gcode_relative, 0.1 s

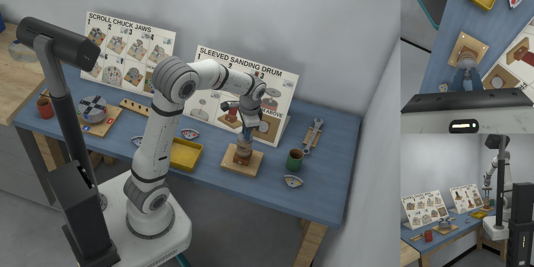R 490 54 1028, 0 0 -100, 38 93 0, 16. Base. Camera -233 -716 2203, 37 55 -75, 84 -55 1

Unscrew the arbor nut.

G91 G1 X0.0 Y0.0 Z0.0 A0.0 B0.0 C0.0 S27.3
